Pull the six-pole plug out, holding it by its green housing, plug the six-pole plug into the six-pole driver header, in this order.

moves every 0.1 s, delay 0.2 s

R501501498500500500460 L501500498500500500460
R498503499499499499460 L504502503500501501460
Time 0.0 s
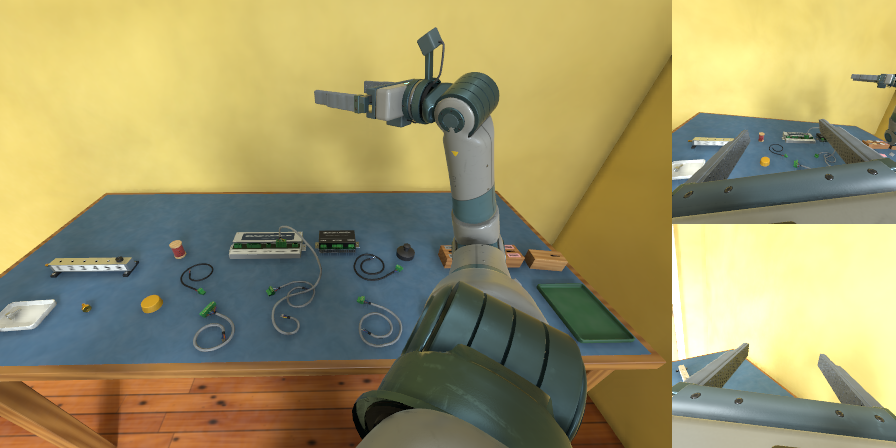C536 R503530409435507576576498565128e580602357 L375574299524508597592467480128e373616159

R493509498498498496460 L511505508500502502460
R486520498496496491460 L522510517500505505460
R479531499494493486460 L534515528500507507500
R474540500492491483500 L543518537500509509500
R471545501491490481500 L549520542500510510500
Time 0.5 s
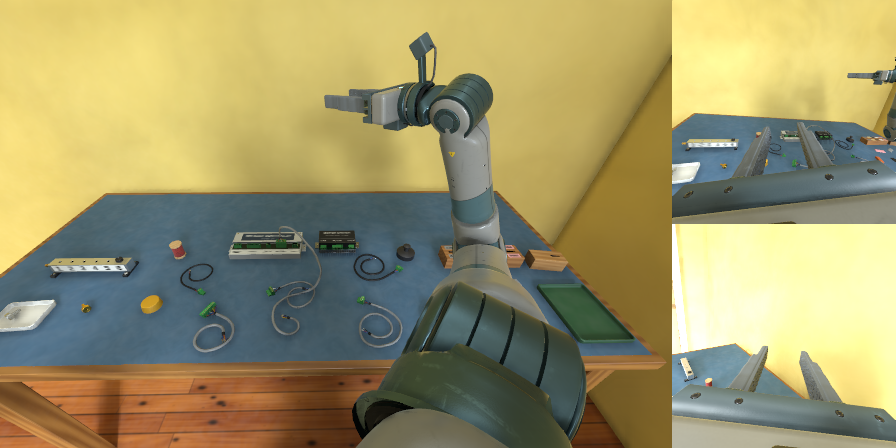C536 R500534409434513574574496567048e580602357 L380575303527509596593470477048e373616162

R470547501491490480500 L550521543500510510500
R470547500491490479500 L551521543500511510500
R470546499491490479500 L551522542500511510500
R471546499490489479500 L551521542500511511500
R471546499490489480500 L551521542500510511500
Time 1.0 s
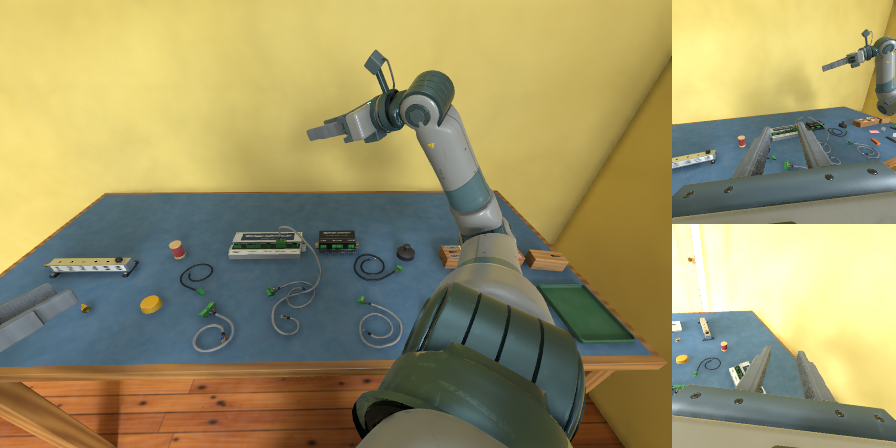C537 R487555410432543560560485578048e584592358 L401584322540514591591484462048e375620183

R472546499490489480500 L551521542500510511500
R472546498491490480500 L551521542499510510500
R473546497491490480500 L550522542499511510500
R476546497491490480500e498393508 L550521542499511510500
R478544499491490481500e485380506 L548520540500510510500
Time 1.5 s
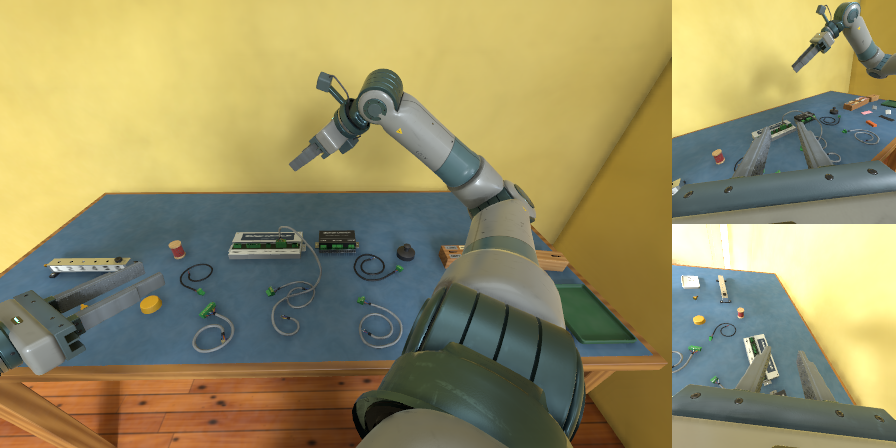C537 R476572411440566545545482588048e586577361 L420592338550520584587496450048e378620199

R478542499491491481500e465380507 L548519539500510510500
R476541499491491481500 L548520539500510511500
R474542498491490481500 L548521541500510511500
R472544499490489481500 L549521541500510511500
R472544499490489481500 L545520538500509510500
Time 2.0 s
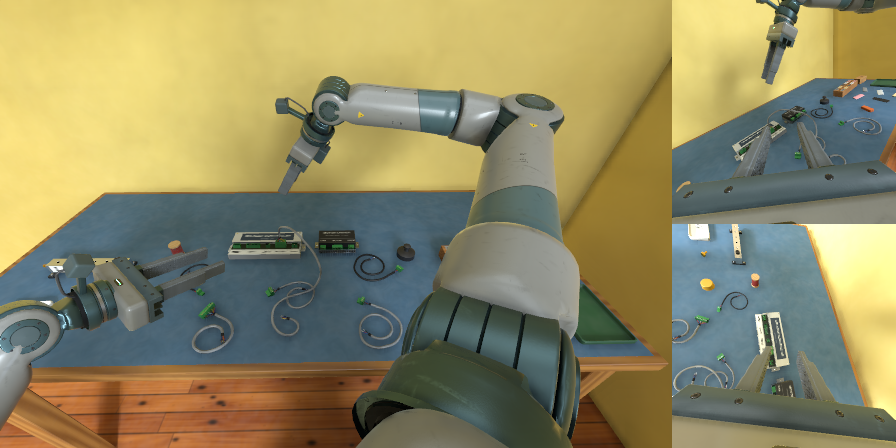C537 R467590412457586528528483594048e581536363 L439600355558528576578508438048e385617220

R472544499490490480500 L537516531500507508500
R472543498491490480500 L526511521500505505500
R472543497491490480500 L515505510500502503500
R475542496492490482500 L506501502
R482541496492491484500
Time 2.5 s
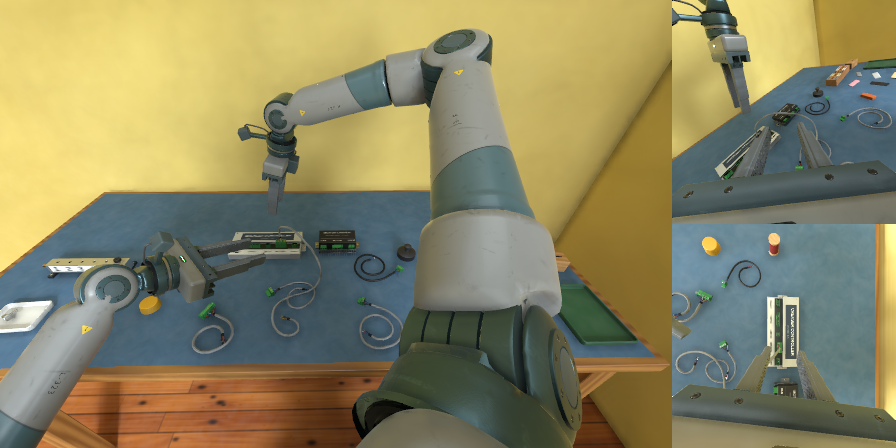C537 R456608412481598511511491599048e550515367 L455607368563535569569516429048e395612236

R494540497494493487500
R510539498
R520538498499498496500
R523535499e492538512
R518529499
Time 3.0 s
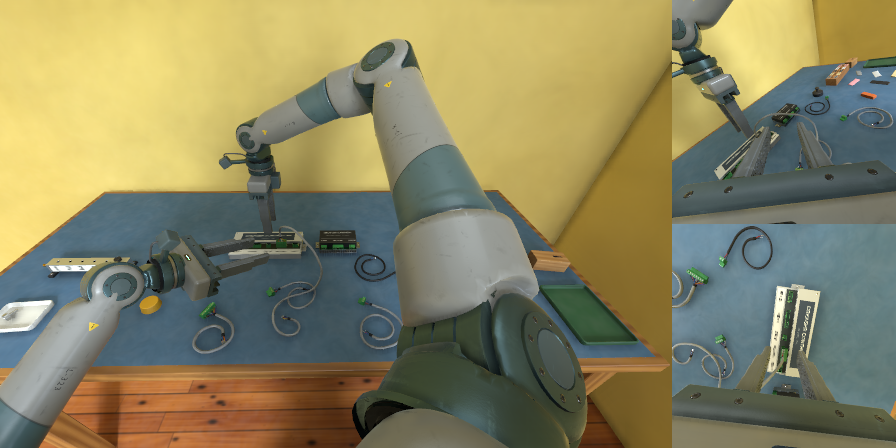C537 R454627412500600500499500600048e525520371 L456607368563536569569516429048e396611238

R511521498
R505512498
R502506497
hold
hold
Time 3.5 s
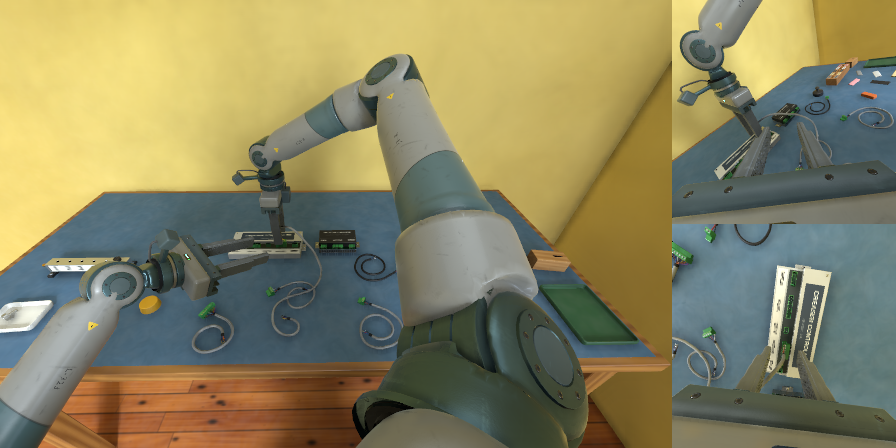C537 R458635413500600500499500600048e527524372 L456607368563536569569516429048e395611237

hold
hold
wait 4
R502504498500500499500
R502508499
R502512500
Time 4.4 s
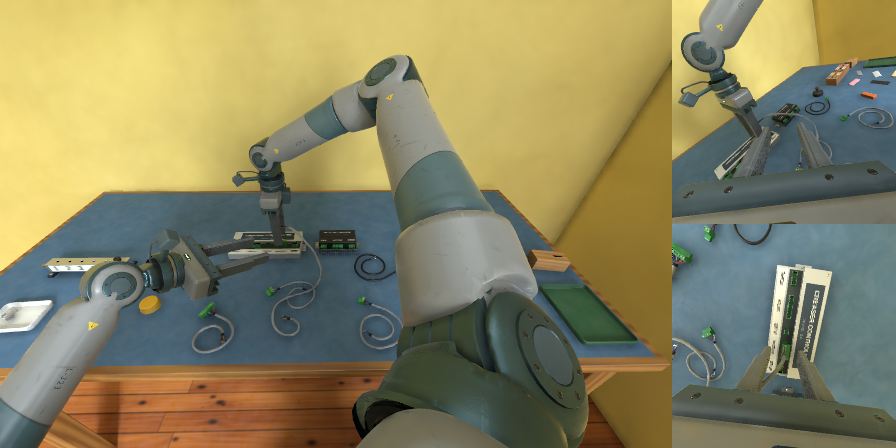C537 R458635413500600500499500600048e527524372 L456607368563536569569516429048e395611238

R501513500500499500500
R501510500
hold
hold
hold
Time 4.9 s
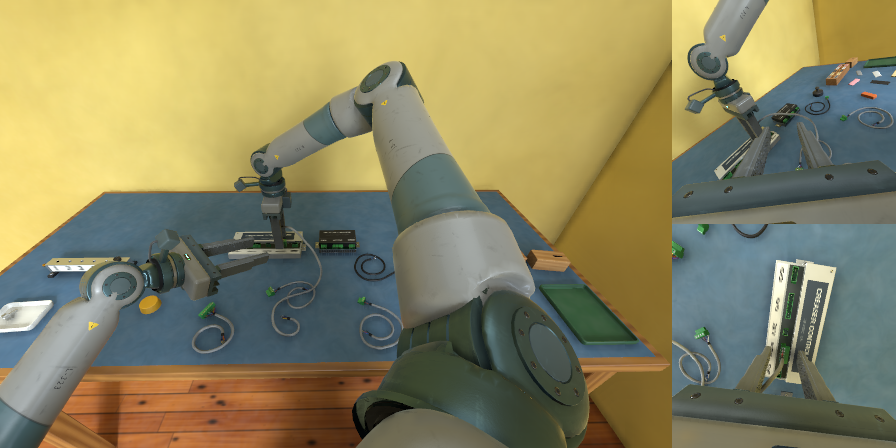C537 R458640413500600499498501600048e525527373 L456607368563536569569516429048e395611237

hold
R501500497
R501500497500501499500
R501501498
R501500498
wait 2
